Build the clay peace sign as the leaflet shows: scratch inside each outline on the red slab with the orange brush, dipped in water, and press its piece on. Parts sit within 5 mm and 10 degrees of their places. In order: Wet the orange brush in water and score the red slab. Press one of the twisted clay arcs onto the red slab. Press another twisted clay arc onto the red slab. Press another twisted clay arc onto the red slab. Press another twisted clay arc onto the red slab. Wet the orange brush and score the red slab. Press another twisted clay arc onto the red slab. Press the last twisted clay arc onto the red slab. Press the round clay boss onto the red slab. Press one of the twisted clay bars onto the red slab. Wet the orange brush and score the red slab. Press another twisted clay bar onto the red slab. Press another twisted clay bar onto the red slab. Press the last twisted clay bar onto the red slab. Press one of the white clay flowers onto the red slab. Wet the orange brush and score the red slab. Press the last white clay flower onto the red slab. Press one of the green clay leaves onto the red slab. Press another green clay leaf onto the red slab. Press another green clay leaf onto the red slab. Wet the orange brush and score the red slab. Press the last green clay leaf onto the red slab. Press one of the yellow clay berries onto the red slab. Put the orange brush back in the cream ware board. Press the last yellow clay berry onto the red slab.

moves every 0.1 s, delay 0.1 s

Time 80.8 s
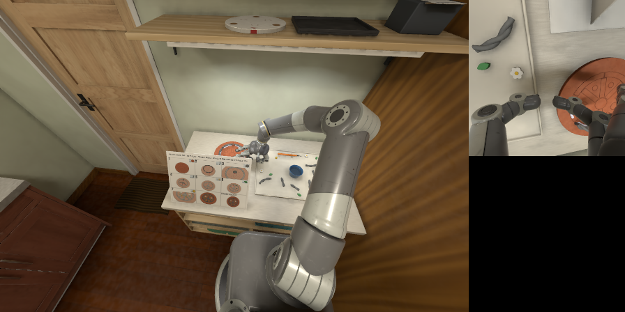C551 R533698398487599506409486538019t500477658i530624657m500520660r470624657e574563328

R522500461500534501500
R522500462500534501500
R521500464499531501500
R518500469499527500500
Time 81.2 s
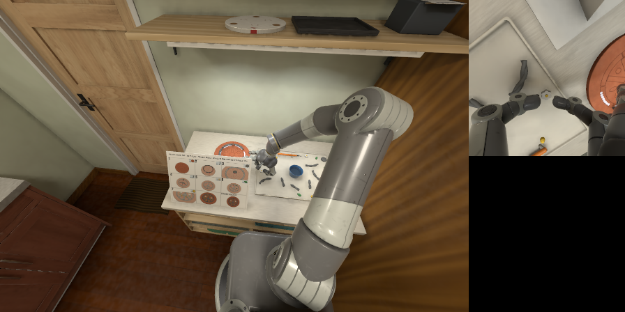C551 R543698381490599512439484578019t500477658i530624657m500520660r470624657e571551317

R514500476500521500500
R509500485500514500500
R505500491500508500500
hold
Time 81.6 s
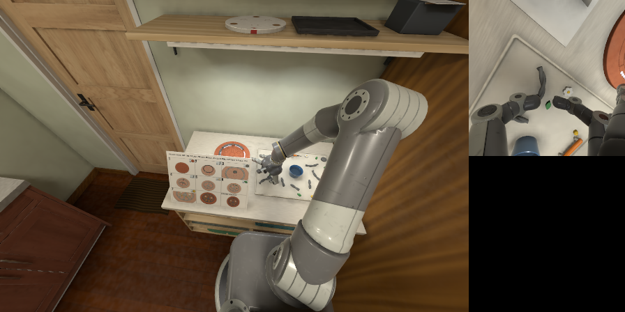C551 R547698374493599515460484590019t500477658i530624657m500520660r470624657e566546313

hold
hold
hold
hold
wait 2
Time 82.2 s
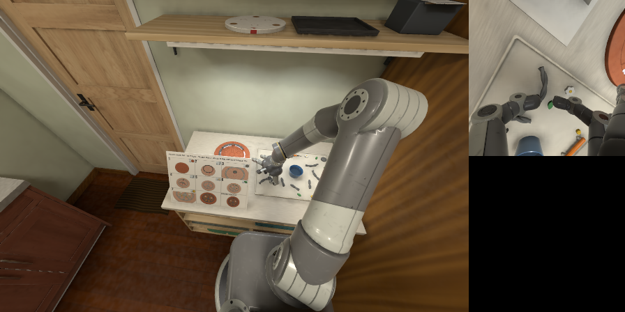C551 R547698373493599515460484590019t500477658i530624657m500520660r470624657e566546313

R499505500
R498512499
R498519499499501500500
R498521499
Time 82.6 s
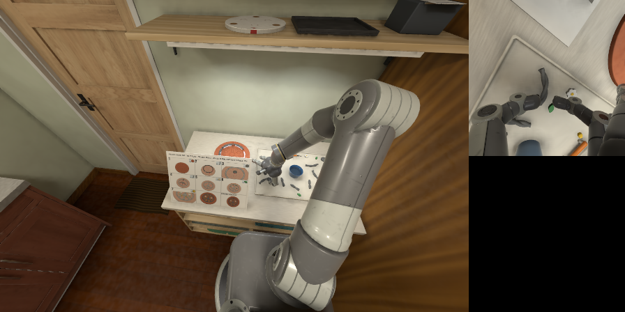C551 R547703373493599514460485591019t500477658i530624657m500520660r470624657e565548317

R499516499
R500509500
R500503500
hold
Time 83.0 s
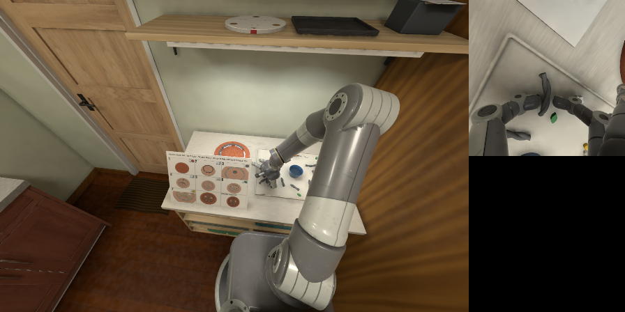C551 R546708373493599514461485591019t500477658i530624657m500520660r470624657e564551321

hold
Rt500504500m500496500
Rt500505500m500495500
hold
Rt500504500m500495500
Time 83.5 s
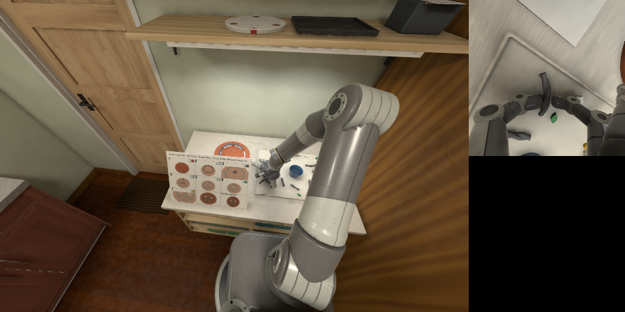C551 R547708373494599514461485591012t500481658i530624657m500516660r470624657e564551321

Rt500503500m500495500
Rt500503500m500495500
Rt500499500m500499500
Rt500501499i500498502m500497498r500498501
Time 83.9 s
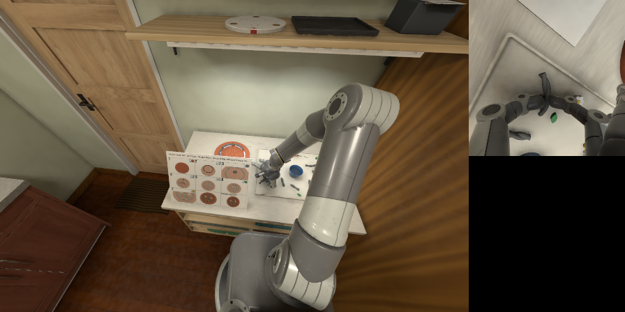C551 R547707373494599514461485591007t500483658i530624657m500513661r470624657e564551321

Rt500502498i500493506m500496497r500493506
Rr500492506
Rt500503499i500492506m500495498r500492506
Ri500492506r500492506
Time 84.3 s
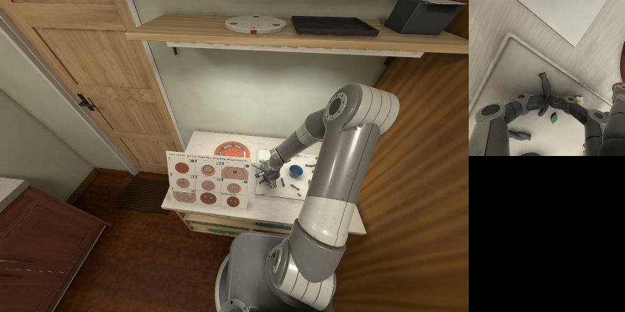C551 R547707373494599514461485591007t500482658i530618663m500513660r470616663e564551321

Ri500492506r500492505
Ri500492505r500492505
Ri500492505m500495497r500492505
R500500500i500492505
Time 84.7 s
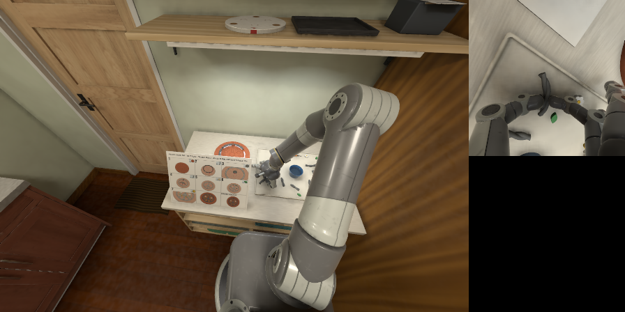C551 R547707373494599514461485591007t500483658i530608669m500513660r470608669e564551321

R500495500i500492504r500495503
R500488501i500494503r500494503
R501482505500503500500
R503480513500507500500
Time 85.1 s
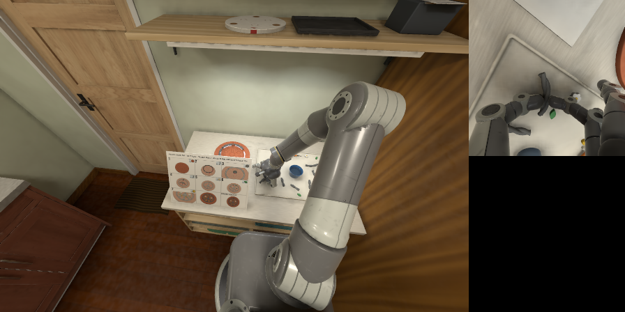C551 R547703374494599514462485591007t500482658i530600673m500513660r470601673e564548318

R506486525500514500500
R507494535500520500500e495508511
R503499540499526500500
R498501540499531500500
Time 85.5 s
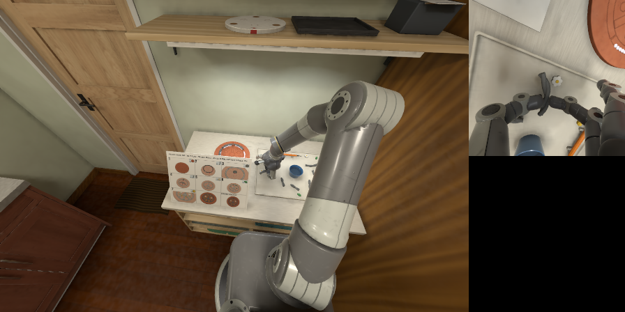C551 R549699388498599514491485598007t500482658i530600673m500513660r470600673e562551321

R490500535500533499500
R483500528500533499500
R479500523500534500500
R477499521500534500500
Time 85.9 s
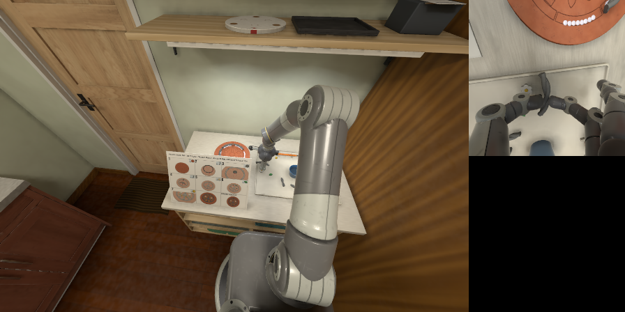C551 R543699401505599512541487590007t500482658i530600673m500513660r470600673e548556329

R475500519500533499500
R474500519500533499500
R475500518500533500500
R476500519501533500500
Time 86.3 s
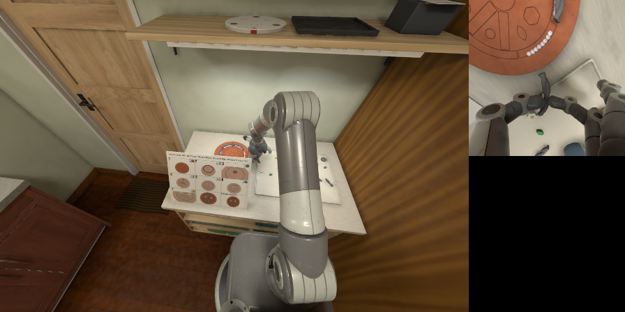C551 R533699409510599507580488558007t500482658i530600673m500513660r470600673e532562334

R476500519501533500500
R475501518500533500500
R477501516500530500500e481521509
R481500514501526500500
